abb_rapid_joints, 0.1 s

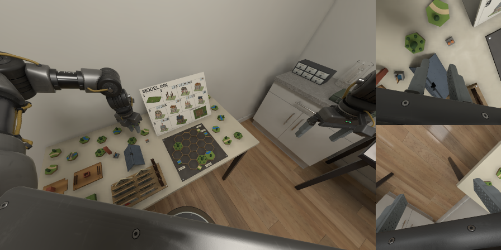R joints -41 133 32 111 -63 23 143, 470 -424 279, 0 0 -100, 0 100 0, 110. L joints 102 47 -119 106 -68 2 -39, 491 358 131, 0 -1 -100, -11 -99 1, 30. Torso joints 775. Base. Head 9 50. Camera 126 12 667, 63 10 -77, 16 -99 0
T_ROB_R: MoveAbsJ [-41.0,132.5,32.1,110.9,-62.6,22.6,142.7], vmax, fine, tool0;
T_ROB_R: g_MoveTo 110.0;
T_ROB_L: MoveAbsJ [102.0,47.3,-119.4,106.2,-67.9,2.4,-38.9], vmax, fine, tool0;
T_ROB_L: g_MoveTo 30.5;
Set_torso [775.2];
Set_base [0.0,0.0,0.0];
Set_head [8.9,50.1];

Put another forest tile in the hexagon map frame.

T_ROB_R: MoveAbsJ [-41.1,132.5,32.1,110.8,-62.6,22.6,142.6], vmax, fine, tool0;
T_ROB_L: MoveAbsJ [101.0,51.6,-120.8,102.4,-67.3,2.1,-45.4], vmax, fine, tool0;
Set_head [8.8,50.1];
